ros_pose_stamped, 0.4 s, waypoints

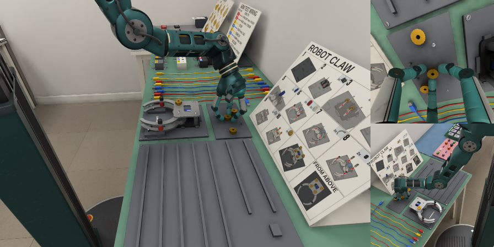R 485 -121 17, 0 0 -100, -22 97 0, 30, tips 0 -23 152, 21 12 152, -20 12 152. Base. Camera 17 -581 446, 43 69 -58, 84 -54 -2
pose: {position: {x: 0.4846, y: -0.1215, z: 0.0169}, orientation: {x: -0.112, y: 0.994, z: -0.002, w: 0.002}}
gripper: {position: 0.0304}
thumb: {thumb_x: 0.0000, thumb_y: -0.0235, thumb_z: 0.1522}
index: {index_x: 0.0205, index_y: 0.0119, index_z: 0.1522}
middle: {middle_x: -0.0201, middle_y: 0.0116, middle_z: 0.1522}
base: {forward: 0.0000, left: 0.0000, turn_left: 0.000}

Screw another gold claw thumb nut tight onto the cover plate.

pose: {position: {x: 0.4844, y: -0.1215, z: 0.0168}, orientation: {x: -0.112, y: 0.994, z: -0.002, w: 0.002}}
gripper: {position: 0.0172}
thumb: {thumb_x: 0.0000, thumb_y: -0.0162, thumb_z: 0.1522}
index: {index_x: 0.0152, index_y: 0.0091, index_z: 0.1523}
middle: {middle_x: -0.0148, middle_y: 0.0088, middle_z: 0.1523}
